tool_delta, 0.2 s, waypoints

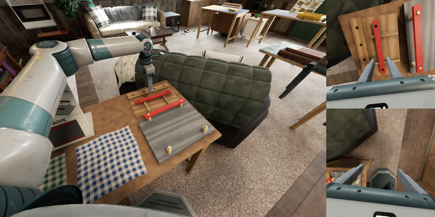R 494 310 281, 0 100 0, 44 0 -90, 128. L -90 470 595, 0 100 0, 44 0 -90, 45. Base. Head 9 48. Camera 1386, 0 75 67, 100 0 0

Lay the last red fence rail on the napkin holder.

R500500500500500500500 L496499555500500500500 B500500500 E500500
